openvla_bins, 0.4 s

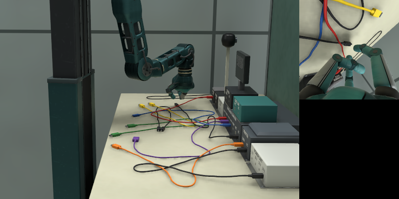R 131 -6 1934, -13 60 79, -20 -79 57, 32, tips 0 30 106, 19 11 152, -19 11 152. Base. Camera 480, 1 -97 -23

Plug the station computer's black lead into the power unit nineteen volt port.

126 127 129 127 128 130 55 128 128 128 128 128 128 128 128 128 128 128 128
